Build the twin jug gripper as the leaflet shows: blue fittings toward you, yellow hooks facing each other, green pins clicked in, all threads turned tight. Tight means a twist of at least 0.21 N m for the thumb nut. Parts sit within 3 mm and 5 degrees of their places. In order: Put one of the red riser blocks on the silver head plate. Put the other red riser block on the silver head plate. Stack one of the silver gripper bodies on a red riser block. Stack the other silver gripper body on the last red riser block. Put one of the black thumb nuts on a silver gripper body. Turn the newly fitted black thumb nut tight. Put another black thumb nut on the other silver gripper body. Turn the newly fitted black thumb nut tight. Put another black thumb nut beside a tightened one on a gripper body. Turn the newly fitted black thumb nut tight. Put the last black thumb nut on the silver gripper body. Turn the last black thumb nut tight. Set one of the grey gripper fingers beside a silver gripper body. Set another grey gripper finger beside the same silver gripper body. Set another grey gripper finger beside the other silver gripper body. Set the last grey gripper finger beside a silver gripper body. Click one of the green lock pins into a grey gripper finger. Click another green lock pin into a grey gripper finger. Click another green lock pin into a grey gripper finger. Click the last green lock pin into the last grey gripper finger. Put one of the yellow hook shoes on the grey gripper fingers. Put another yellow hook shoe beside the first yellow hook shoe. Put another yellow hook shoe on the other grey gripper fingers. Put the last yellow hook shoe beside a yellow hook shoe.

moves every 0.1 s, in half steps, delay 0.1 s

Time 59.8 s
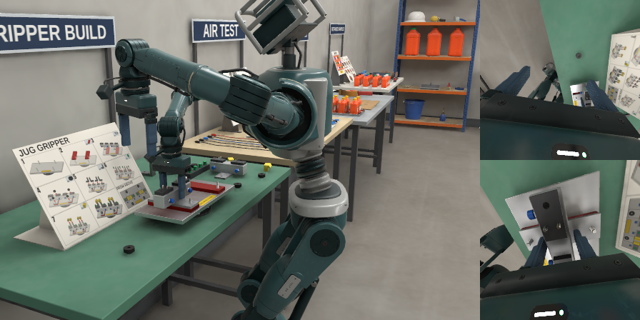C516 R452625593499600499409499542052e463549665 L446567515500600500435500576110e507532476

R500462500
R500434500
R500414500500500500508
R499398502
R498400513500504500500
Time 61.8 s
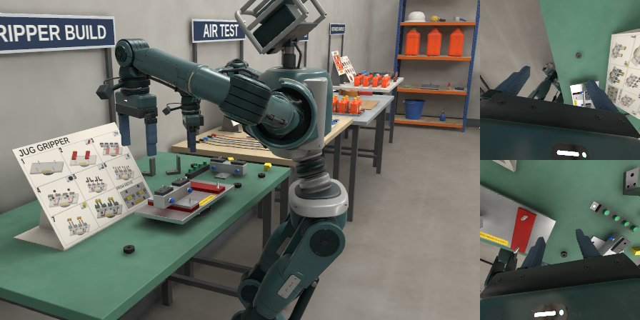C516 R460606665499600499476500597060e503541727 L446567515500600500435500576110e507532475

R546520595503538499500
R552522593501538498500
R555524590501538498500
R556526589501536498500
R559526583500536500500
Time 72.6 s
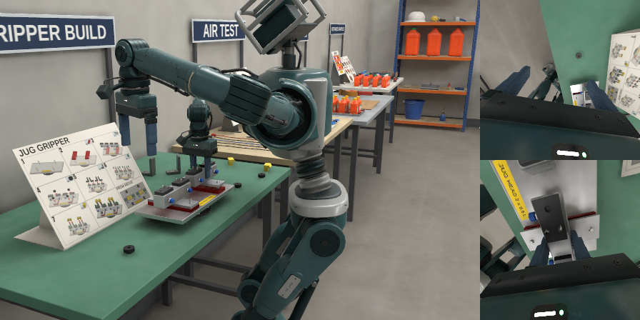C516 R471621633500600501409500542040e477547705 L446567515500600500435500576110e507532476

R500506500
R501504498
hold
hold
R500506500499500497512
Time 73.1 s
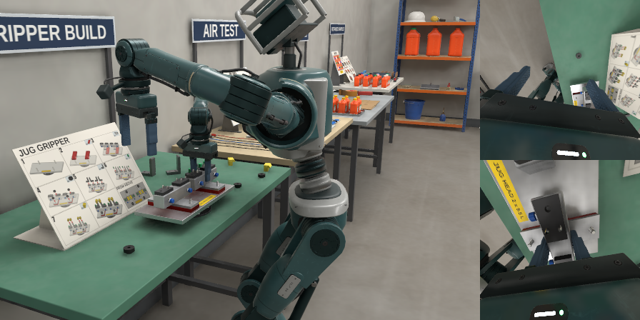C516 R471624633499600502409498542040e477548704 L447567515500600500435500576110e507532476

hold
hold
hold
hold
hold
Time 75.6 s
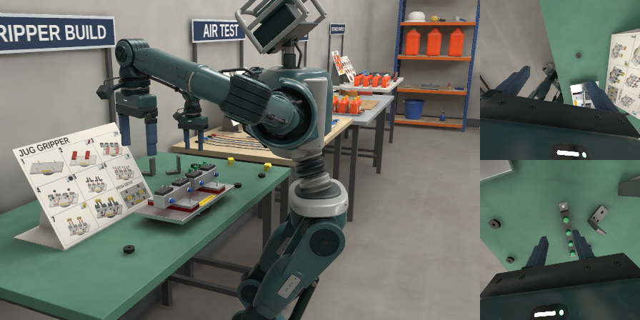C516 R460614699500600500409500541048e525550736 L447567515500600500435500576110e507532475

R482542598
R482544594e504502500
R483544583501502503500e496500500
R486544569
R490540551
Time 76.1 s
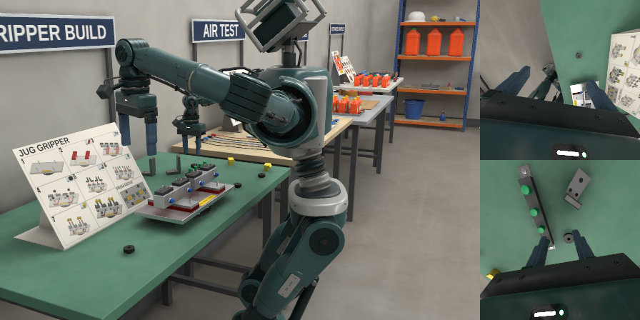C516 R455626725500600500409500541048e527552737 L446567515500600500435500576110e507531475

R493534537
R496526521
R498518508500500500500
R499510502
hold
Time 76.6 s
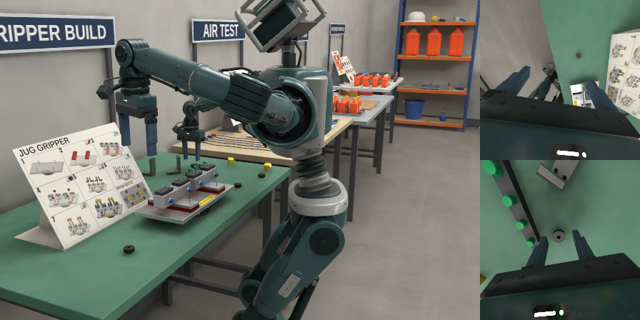C516 R454634734500600500409500542048e525553736 L446567515500600500435500576110e507531475

R500500500
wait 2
R504498504
R512498508
R512498508
R508500506
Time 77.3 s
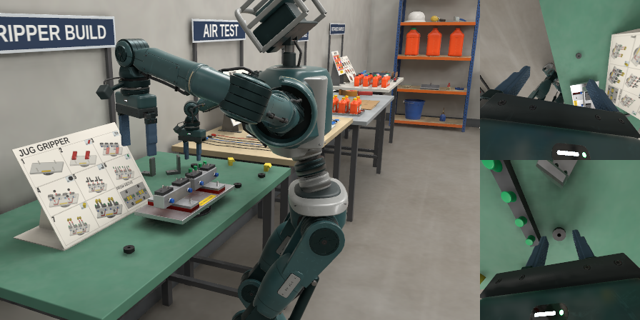C516 R455634735500600500409500542048e526553737 L446567515500600500435500576110e507531475

hold
hold
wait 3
R502514501
R502528501
R502534501
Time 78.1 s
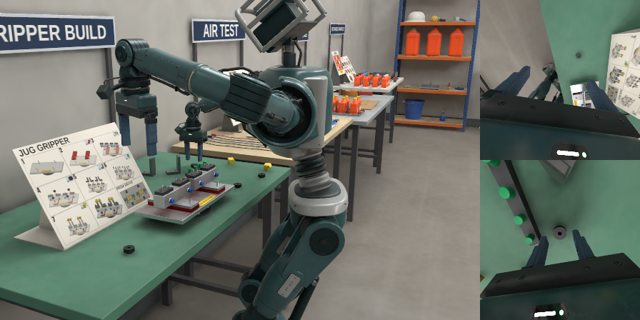C516 R456636735500600500409500542048e527553737 L447567515500600500435500576110e507531475

R500532500
R500524500
R500514500
hold
hold
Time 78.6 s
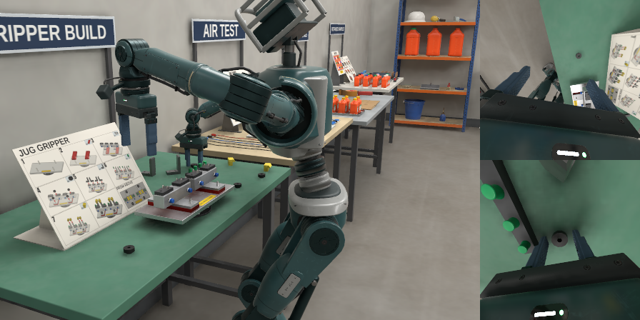C516 R456642735500600500409500541048e524555736 L446567515500600500435500576110e507531475

R500500500500500500460
R500500500500500500460
R500500500500500500460
R500500500500500500467
hold
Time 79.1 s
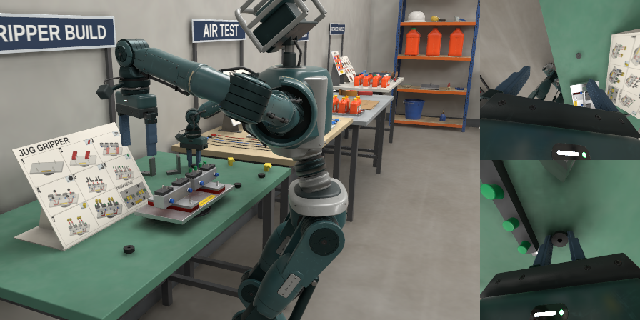C516 R456642735500600500409500541029e524555736 L446567515500600500435500576110e507531475

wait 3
R500484500
R502464496500498500500
R501442480500486500500
R499428462500470500500
R502434438500450500500
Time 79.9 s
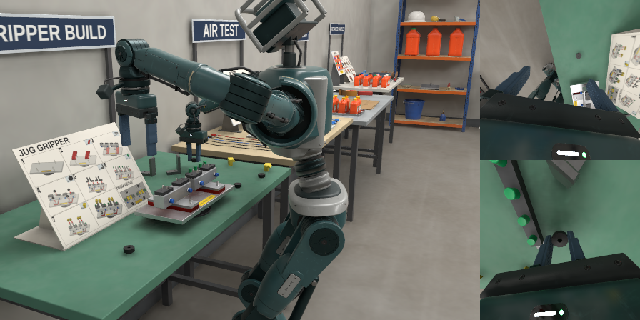C516 R456633733500600500406500535029e527554737 L447567515500600500435500576110e507531475

R503448419500434500500
R503462410500428500500
R501470409498428499500e478488496 Le502500501
R501478409498428499500e471488495
R501480409498428499500e466490492
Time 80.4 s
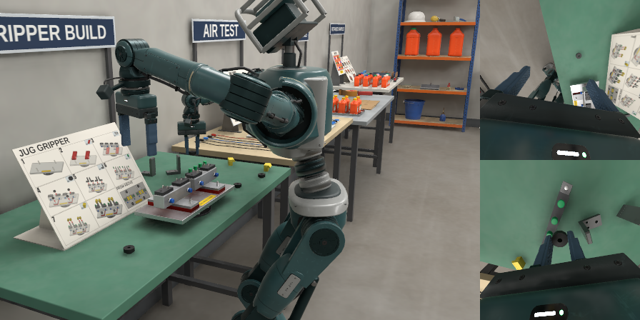C516 R456622713500600500402500482029e526551737 L447567515500600500435500576110e507531475

R502484407500428500500e460492491
R501488409499428502500e457492487
R503492410497428501500e449488481
R503492410498428499500
R501492409500428500500
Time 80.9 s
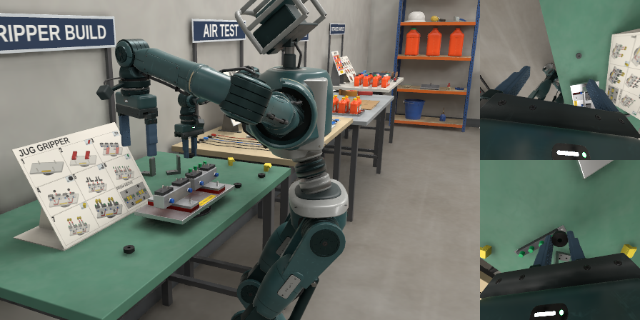C516 R457618686500600500440500420029e515549734 L447568515500600500435500576110e507532476

R502494407498428499500
R503496410498428499500
R503498410497430501500
R500500411499430502500
R501502413499432502500
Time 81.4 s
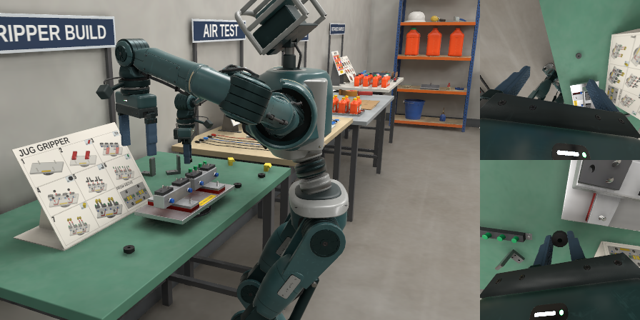C516 R457617664500600500496500400029e498547725 L446567515500600500435500576110e507532476

R501504422498438499500e442496451
R501506431498446499500e450494453
R501508445498456499500
R501508458499466502500
R500508473499478502500
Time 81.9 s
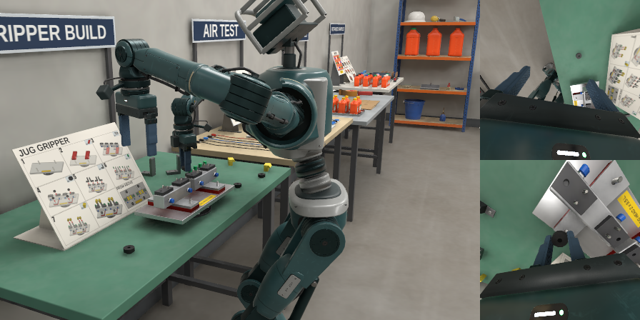C516 R457618643501600500551500414029e483546712 L446567515500600500435500576110e507532476

R501508485500488500500
hold
R499502497500498500500
hold
R500500500
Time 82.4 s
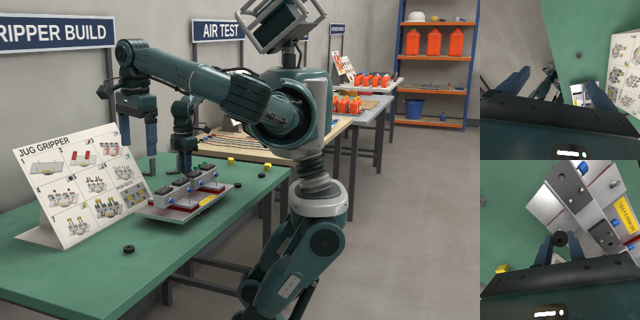C516 R457620640500600500558500419029e481547709 L446567515500600500435500576110e507532476

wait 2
R500506500
R499512502501500503500
R499514502
R500512500
R500512500
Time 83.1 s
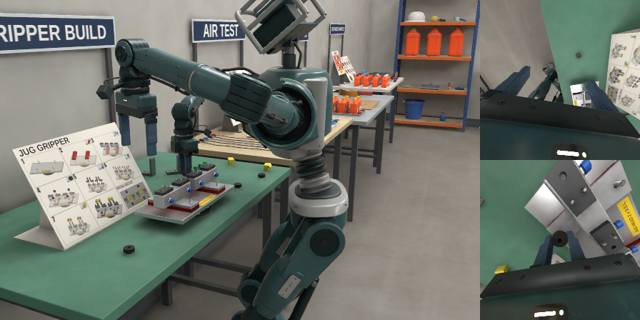C516 R457622640499600501558501419029e480548709 L446567515500600500435500576110e507532476

R500514500
R500514500
R500512500
hold
R500502500
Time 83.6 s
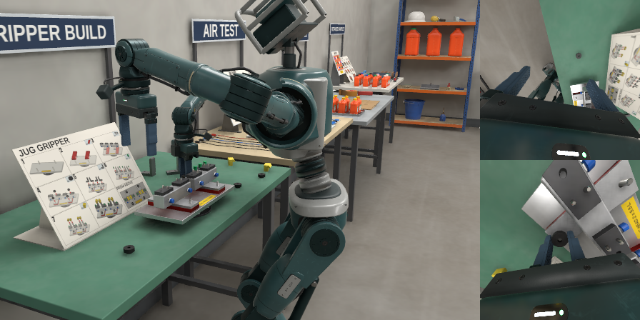C516 R457625640499600501558501419029e480550709 L446567515500600500435500576110e507532476

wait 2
R500502500500550500500
R500502500501598498500
R499502502503618499500e497502496
R499502502503622499500 Le498504499
R499502502503622499500
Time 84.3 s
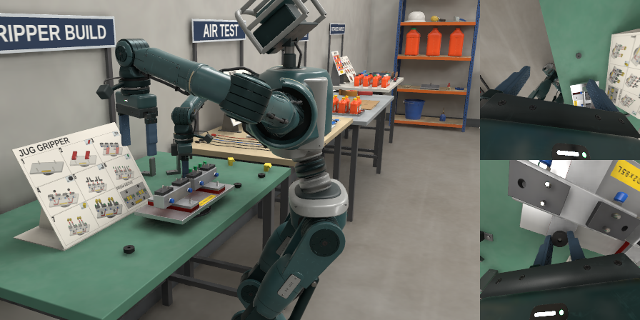C516 R457625640500600501506501400029e480550709 L447567515500600500435500576110e507531475

R500502500503620499500
R500502500503620499500e501502498
R500502500503620499500
R500502500504620497500
R500502500502620496500
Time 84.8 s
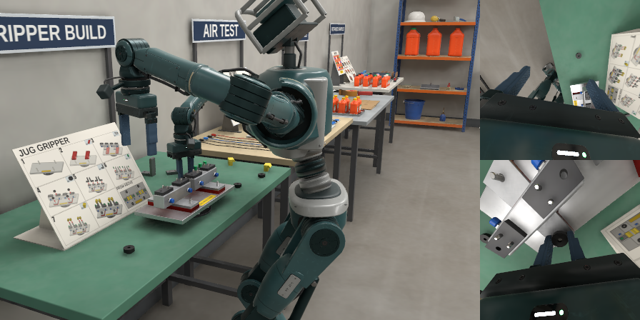C516 R457625640500600501413501450029e480552709 L447567515500600500435500576110e507532475

R500502500501620498500
R500502500503620499500e500500500
R500500500504620497500
R498502499502622496500
R497502501501622498500
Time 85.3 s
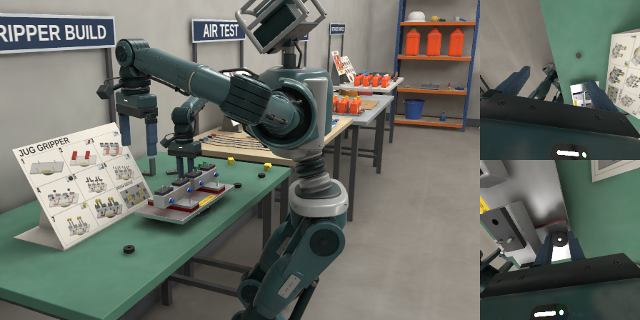C516 R457625640501600500416501555029e481553710 L447567515500600500435500576110e507532475

R497502501501620498500
R497502501501620498500
R497502501503620499500
R497502501503620499500e500502500
R497502501503622499500
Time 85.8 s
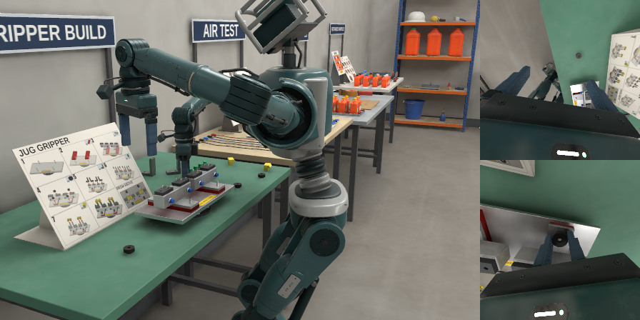C516 R457625640500600498501502600029e482557711 L447567515500600500435500576110e507532475

R499502502503622499500
R499500502503620499500
R499500502504620497500
R499500502504612497500e497504496
R499500502503572499500
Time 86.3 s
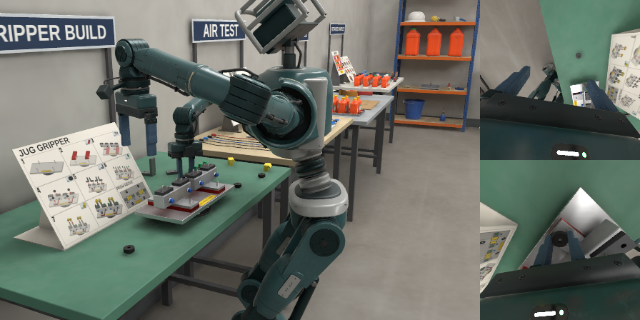C516 R457626640499600499594502534029e482559711 L446567515500600500435500576110e507532475

hold
R499500502501504498500
hold
hold
R499500502500450500510
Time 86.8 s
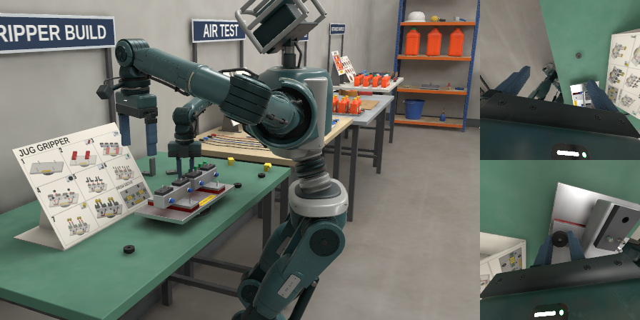C516 R457626640499600499600501503029e482559711 L447567515500600500435500576110e507532475

R499500502500402500509
R499500502500382500500
R500498500500380500500e496486498
R500498500500380500500
R500498500500380500500
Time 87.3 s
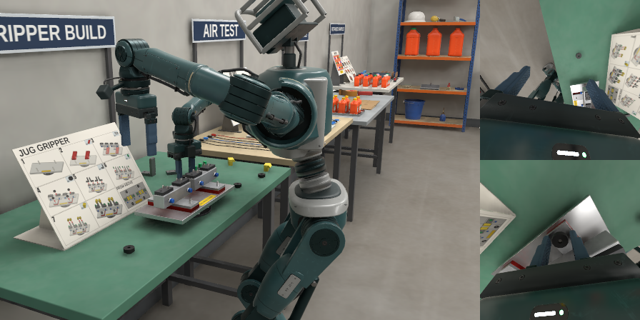C516 R457626640499600500569501572038e482557711 L446567515500600500435500576110e507532475

R500500500498380499500e499488502
R500500500497380501500
R500500500497380501500
R500500500497380501500
R500500500497380501500e498488499
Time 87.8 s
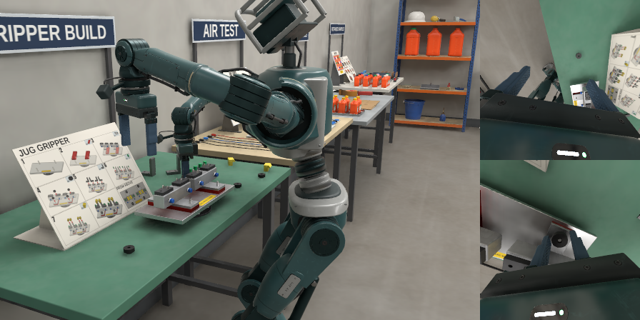C516 R457625640500600500477500597038e481555710 L446567515500600500435500576110e507532475

R500500500499380502500
R500500500499380502500
R500500500497380501500
R500500500497380501500e499490502
R500500500497380501500
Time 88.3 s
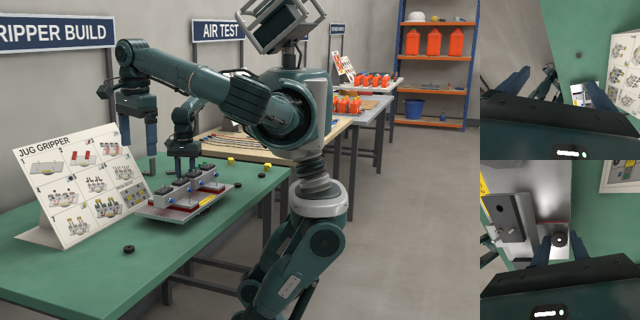C516 R457625640500600500401500513038e481553710 L446567515500600500435500576110e507532475

R500500500497380501500
R500500500497380501500
R500500500499380502500e496490494
R500500500499382502500
R500500500499380502500
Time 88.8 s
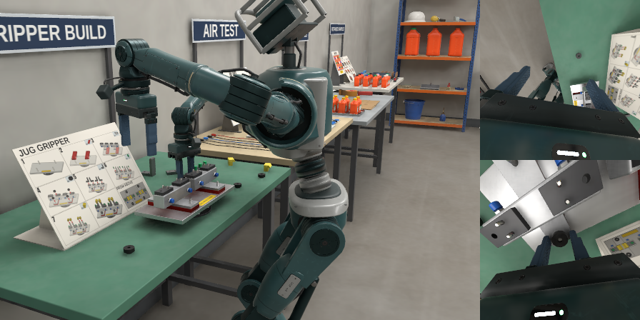C516 R457625640500600500435500424038e481551710 L446567515500600500435500576110e507532475

R500500500498380499500
R500500500498380499500e497492496
R500500500497380501500
R500500500497380501500
R500500500499396502462
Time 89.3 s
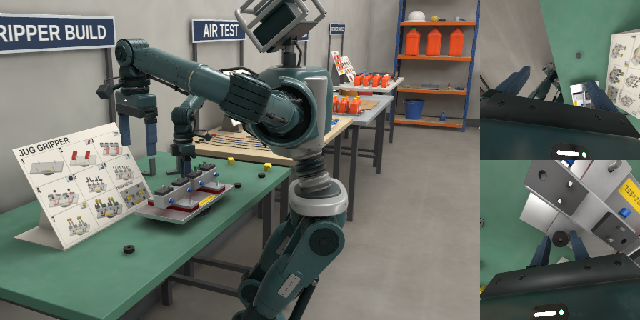C516 R457625640500600500539500408038e480550709 L446567515500600500435500576110e507531475

R500500500499478502500
R500500500502566501500e500496500
R500500500503612499500
R500500500503622499500
R500500500501622498500
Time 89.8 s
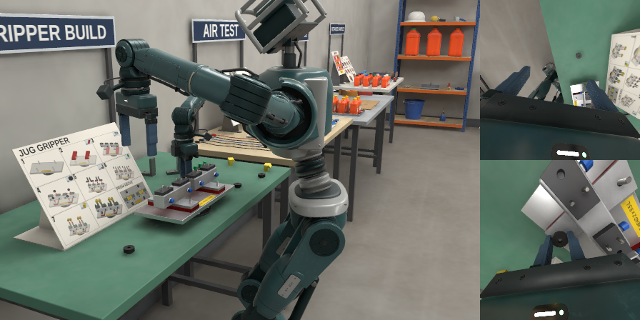C516 R457625640500600500556500417029e480550709 L447567515500600500435500576110e507532475

R499500502501620498500
R499500502503620499500e499502497
R499500502503620499500
R499500502503620499500
R499500502503620499500
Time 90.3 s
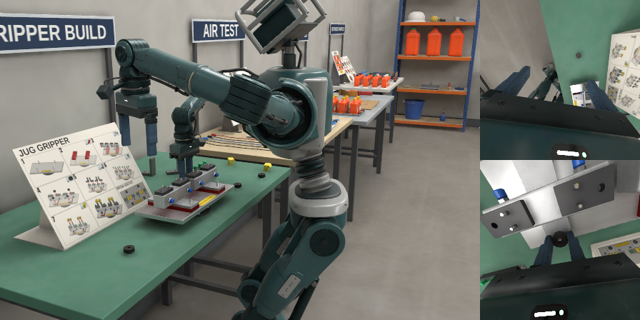C516 R457625640500600500442500419029e481551710 L447567515500600500435500576110e507532475

R499500502504620497500e498502499
R499500502504620497500
R499500502504622497500
R500500500503622499500
R500500500503620499500
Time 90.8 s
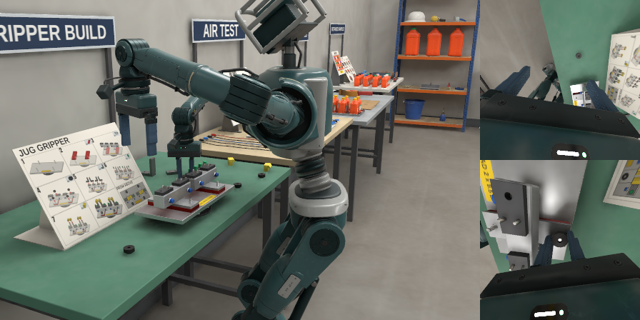C516 R457626640500600500400500504029e481553710 L447567515500600500435500576110e507532475

R499500502501620498500e502504501
R499500502501620498500
R497500501501620498500
R497500501501620498500
R497500501503620499500e501504503
